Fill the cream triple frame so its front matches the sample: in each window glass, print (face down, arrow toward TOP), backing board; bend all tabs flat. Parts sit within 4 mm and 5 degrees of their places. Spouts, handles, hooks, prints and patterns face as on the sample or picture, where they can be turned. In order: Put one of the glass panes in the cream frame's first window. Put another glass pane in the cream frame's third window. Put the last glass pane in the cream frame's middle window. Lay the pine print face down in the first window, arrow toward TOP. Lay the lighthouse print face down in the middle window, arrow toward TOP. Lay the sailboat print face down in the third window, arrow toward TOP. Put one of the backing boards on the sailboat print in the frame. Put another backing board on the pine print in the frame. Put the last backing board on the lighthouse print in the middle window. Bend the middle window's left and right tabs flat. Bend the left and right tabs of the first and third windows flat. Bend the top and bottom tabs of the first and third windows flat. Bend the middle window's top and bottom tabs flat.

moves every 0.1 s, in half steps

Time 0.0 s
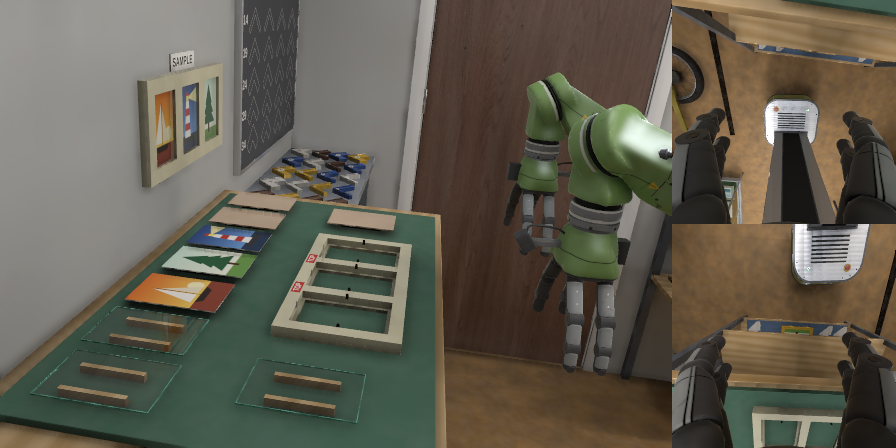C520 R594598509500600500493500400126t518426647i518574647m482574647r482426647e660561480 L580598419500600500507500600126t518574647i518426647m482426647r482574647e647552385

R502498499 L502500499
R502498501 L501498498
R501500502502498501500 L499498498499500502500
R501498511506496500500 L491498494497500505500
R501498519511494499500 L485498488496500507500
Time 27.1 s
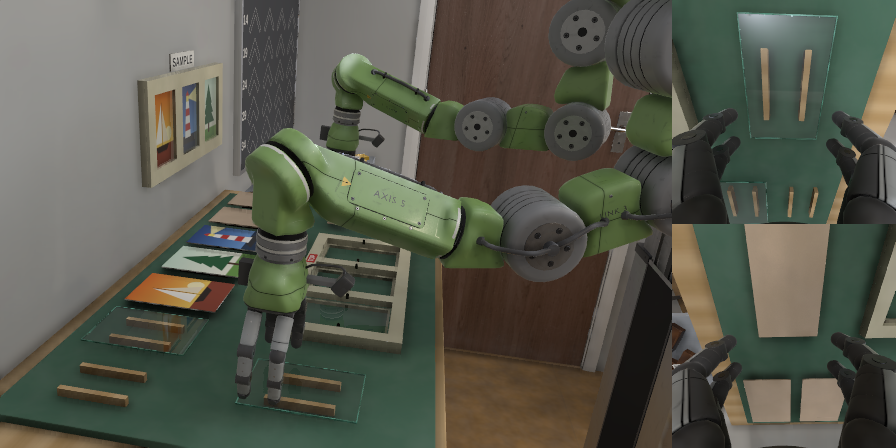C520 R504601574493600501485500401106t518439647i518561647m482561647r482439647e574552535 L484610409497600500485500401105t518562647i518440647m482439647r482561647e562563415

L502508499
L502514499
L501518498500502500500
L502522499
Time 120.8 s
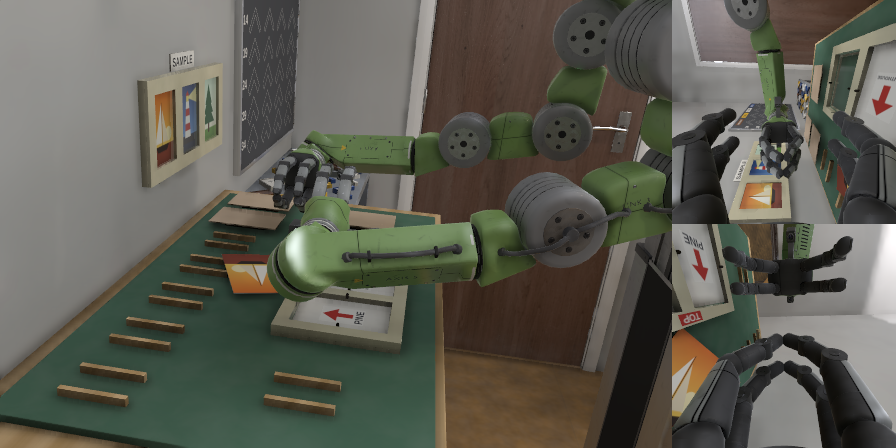C520 R482580491482507402498400494000t518493647i518506648m482506648r482493648e565559529 L503580476516504599500600496110t518564647i518437647m482437646r482564646e568559417

Rt500505498i500491496m500491496r500510496 Lt500523491i500472490m500473491r500527491
Lt500530485i500466484m500466484r500534484
Rt500505498m500491496r500510496 Lt500526484i500472484m500473484r500528484
Lt500515490
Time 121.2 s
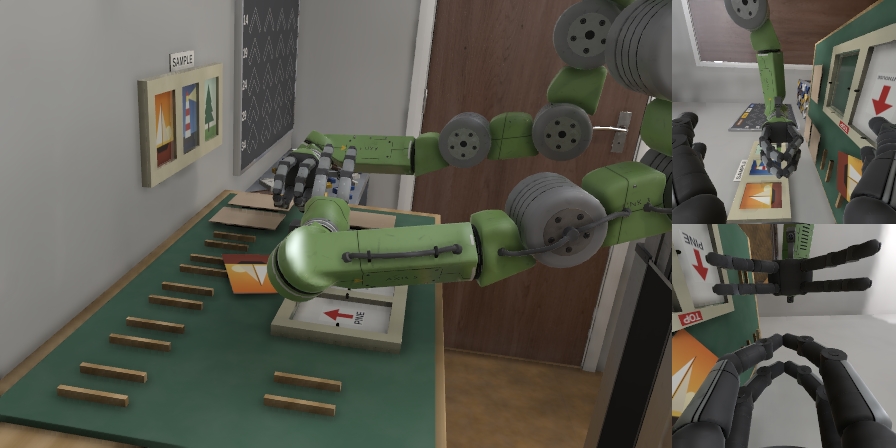C520 R482580491482507402498400494000t518493647i518505647m482506647r482494647e565559529 L503580476516504599500600496126t518598631i518402631m482402631r482599631e568559417

Rm500492496r500509496 Lt500507494m500493495
Rr500508496 Lt500502498
Rt500504498i500493497 Lr500501499
Rt500499499i500499499m500498498r500502498 Lt500494504i500507504m500508505r500493504
R503498503t500477503i500522503m500521503r500479503 Lt500489509i500513508m500513509r500487508
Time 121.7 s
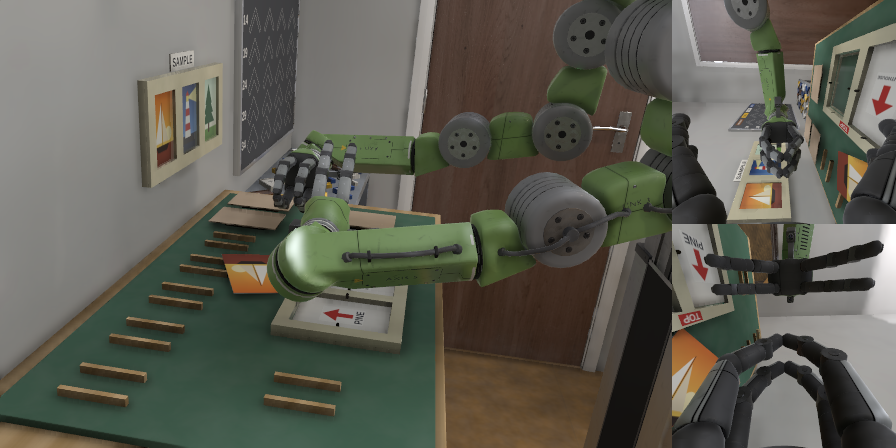C520 R482580491482507402498400494000t518492647i518505647m482506647r482494647e565559529 L503580476516504599500600496126t518600628i518400630m482399630r482600630e568559417

R504500507502500501500t500454502i500547502m500547502r500453502 L500500500496500499500t500489509i500513508m500513508r500487508
R507502514504500499500t500452499i500554499m500553499r500447499 L498502501494498500500t500498501i500501501m500501500r500499501
R510504525509500498500t500468497i500538497 L495504505490498499500t500491505i500513507m500512506r500487507
R513504537511500499500 L492506506486498498500t500498502i500502502m500504503r500497502
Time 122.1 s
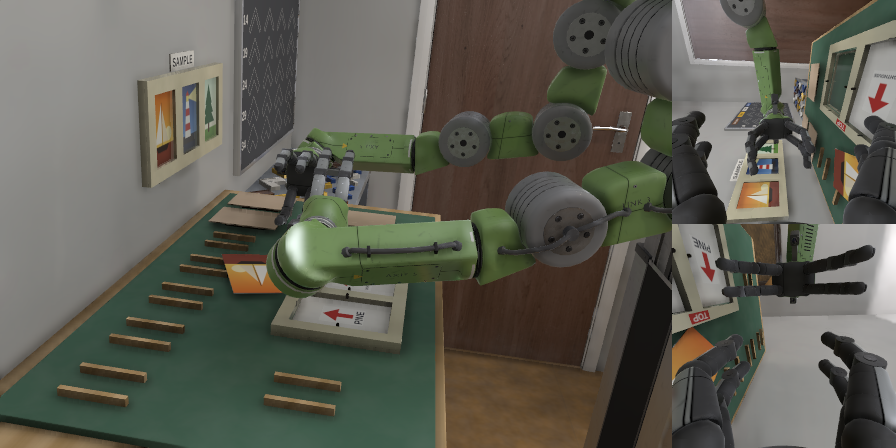C520 R483581495482510402497401490097t518442647i518555648m482555648r482444648e565559530 L502581476515508599500600492126t518590635i518411637m482410636r482589637e568558417

R515506545513498499500t500496499r500494498 L488506507482498499500t500498503i500503502r500497502
R519508555517498498500 L486510507480496499500t500501500i500503502m500503502r500497502
R522510566521498497500m500499500 L481512509475496500500t500487506i500521508m500521508r500479508
R524512574523498498500m500499500 L479514511471494499500t500498501i500499499m500499499r500501499e490500506
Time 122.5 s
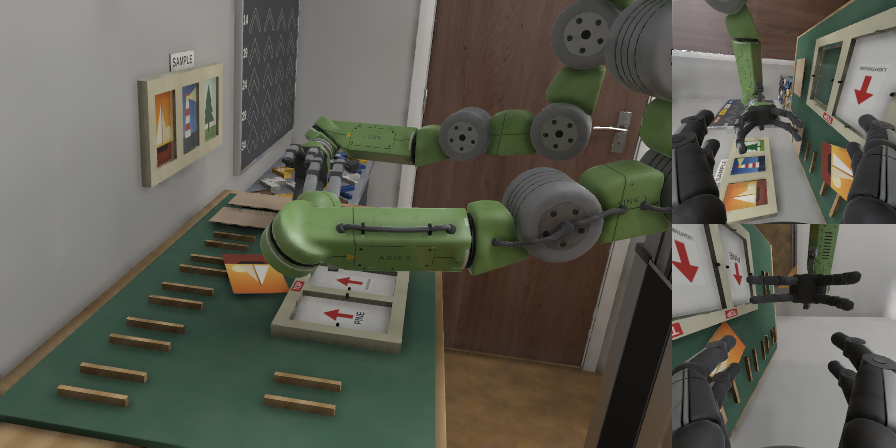C520 R486584506483522404496402478107t518439647i518561647m482562646r482439646e566557534 L498584478513522597502597477126t518585640i518420642m482420642r482580642e566557418

R525512579523498498500 L476514512466492497500i500494497m500494497
R527512579524498496500r500501500 L474516514463492499500r500512495
R525510577524498496500 L471516515461492498500r500505498
R522510568521498497500 L471520515461490498500
